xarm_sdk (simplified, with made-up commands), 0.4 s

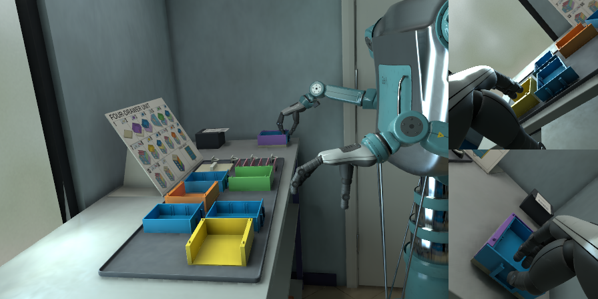R 341 -593 858, 19 -4 -98, 95 -23 20, 16, tips 15 31 124, 21 62 126, 4 62 125. L 388 243 883, 42 0 -91, -91 0 -42, 96, tips 15 12 123, 21 -106 124, 4 -106 125. Base. Camera 550 993 1184, 5 -97 -23, -100 -2 -9
right.set_servo_cartesian([341.5, -593.4, 858.1, 168.7, -0.5, 76.3])
right.set_gripper_position(144)
right.move_thumb(15.1, 30.7, 124.2)
right.move_index(20.9, 62.0, 125.6)
right.move_middle(3.6, 61.9, 124.7)
left.set_servo_cartesian([387.9, 243.0, 882.8, -155.1, 0.2, -89.9])
left.set_gripper_position(850)
left.move_thumb(15.2, 12.0, 123.1)
left.move_index(21.2, -105.7, 124.2)
left.move_middle(4.1, -106.2, 125.3)
base.move(0.0, 0.0, 0.0)

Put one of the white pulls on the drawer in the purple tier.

right.set_servo_cartesian([380.6, -555.4, 897.1, 170.2, -0.6, 76.8])
right.set_gripper_position(70)
right.move_thumb(15.3, 38.0, 123.0)
right.move_index(20.9, 56.4, 124.3)
right.move_middle(3.8, 60.2, 125.0)
left.set_servo_cartesian([387.9, 243.1, 882.7, -155.1, 0.2, -89.9])
